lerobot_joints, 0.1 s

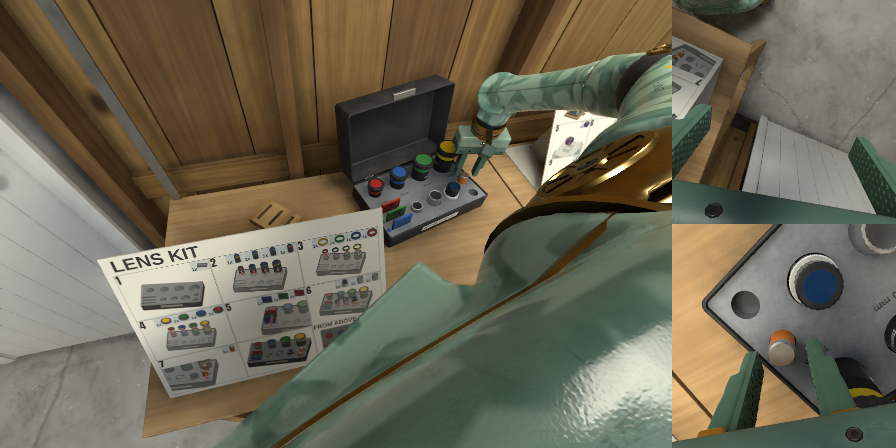R joints 29 84 -61 64 119 -66 38, 287 -675 883, -1 0 -100, 70 71 0, 35. L joints 80 62 -66 127 139 -131 94, 363 267 1127, -1 1 -100, 30 95 1, 110. Torso joints 417. Base. Head -42 55. Camera 95 -49 1444, 43 -38 -82, -67 -74 0
{"right_j1.pos": 28.9, "right_j2.pos": 83.7, "right_j3.pos": -60.9, "right_j4.pos": 64.4, "right_j5.pos": 119.1, "right_j6.pos": -65.8, "right_j7.pos": 38.1, "right_grip.pos": 32, "left_j1.pos": 79.7, "left_j2.pos": 61.7, "left_j3.pos": -65.8, "left_j4.pos": 126.5, "left_j5.pos": 139.3, "left_j6.pos": -130.8, "left_j7.pos": 93.8, "left_grip.pos": 100, "t1.pos": 417.5, "forward.pos": 0.0, "left.pos": 0.0, "turn_left.pos": 0.0, "pan.pos": -42.0, "tilt.pos": 55.0}

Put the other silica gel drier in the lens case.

{"right_j1.pos": 33.8, "right_j2.pos": 84.6, "right_j3.pos": -58.1, "right_j4.pos": 68.2, "right_j5.pos": 121.5, "right_j6.pos": -80.8, "right_j7.pos": 43.7, "right_grip.pos": 36, "left_j1.pos": 79.7, "left_j2.pos": 61.7, "left_j3.pos": -65.8, "left_j4.pos": 126.4, "left_j5.pos": 139.2, "left_j6.pos": -130.8, "left_j7.pos": 93.7, "left_grip.pos": 100, "t1.pos": 417.5, "forward.pos": 0.0, "left.pos": 0.2, "turn_left.pos": 0.0, "pan.pos": -41.9, "tilt.pos": 54.9}
